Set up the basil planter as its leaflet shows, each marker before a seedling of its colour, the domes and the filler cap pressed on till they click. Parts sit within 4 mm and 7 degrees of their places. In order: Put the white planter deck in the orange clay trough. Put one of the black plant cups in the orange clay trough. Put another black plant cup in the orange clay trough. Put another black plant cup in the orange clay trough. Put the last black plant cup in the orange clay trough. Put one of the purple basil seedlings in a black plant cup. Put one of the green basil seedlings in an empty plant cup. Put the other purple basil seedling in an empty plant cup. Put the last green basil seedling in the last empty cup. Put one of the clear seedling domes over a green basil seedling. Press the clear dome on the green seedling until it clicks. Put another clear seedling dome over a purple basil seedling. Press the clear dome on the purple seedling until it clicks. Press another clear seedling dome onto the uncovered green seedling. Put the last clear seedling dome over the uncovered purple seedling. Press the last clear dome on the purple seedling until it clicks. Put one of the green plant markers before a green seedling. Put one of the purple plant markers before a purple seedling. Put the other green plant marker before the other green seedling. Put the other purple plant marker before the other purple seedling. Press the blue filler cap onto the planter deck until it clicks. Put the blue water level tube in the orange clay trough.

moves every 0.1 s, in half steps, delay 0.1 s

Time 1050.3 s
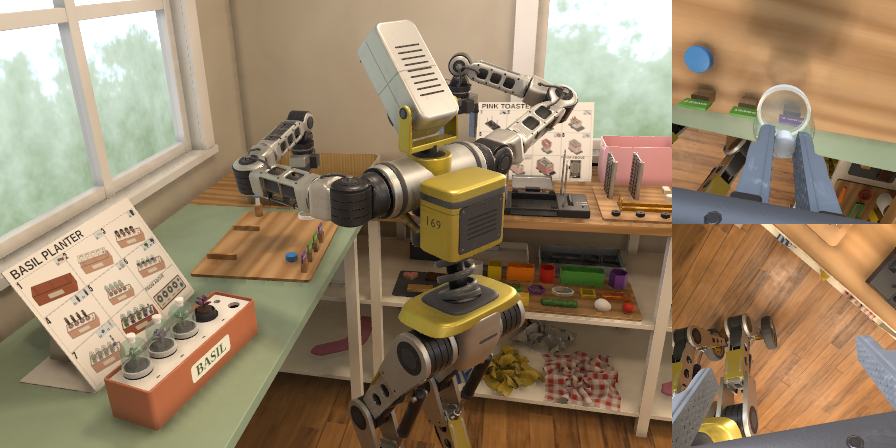C522 R585616679500600500582500558110e649588657 L470646657500600500526500597016e442606593

L460490395498504498500
L459492397498504500500
L460492395498504500500
L460490395498504500500
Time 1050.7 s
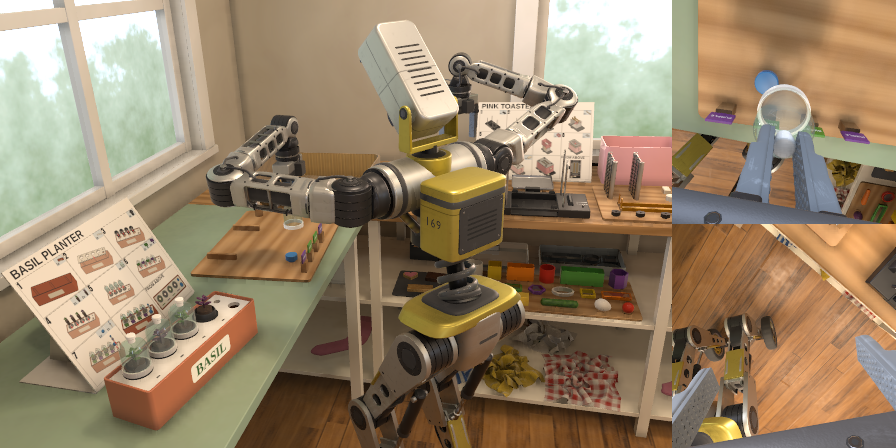C522 R585616679500600500582500558110e649588657 L462644638500600500528500596016e431606571

L460490395498504500500
L460490395498506500500
L460490395
L460492395498504500500
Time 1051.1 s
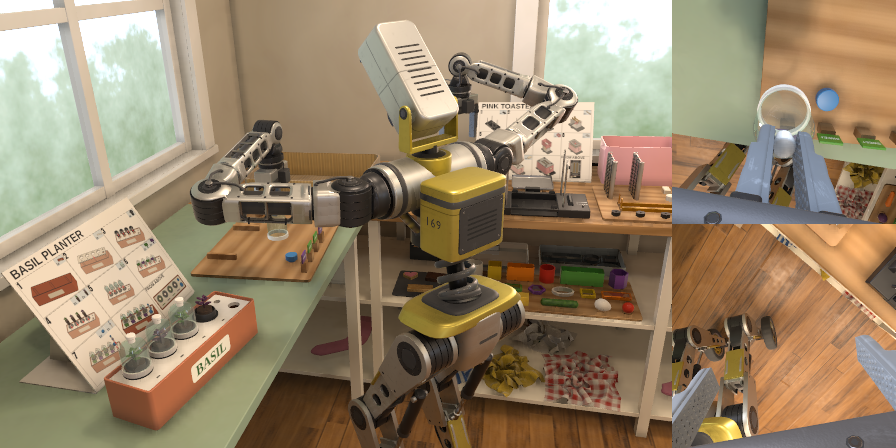C522 R585616679500600500582500558110e649588657 L452641612500600500532500595016e428607548

L460492395498504500500
L460490395498504500500
L459490397500504500500
L459490397500506500500
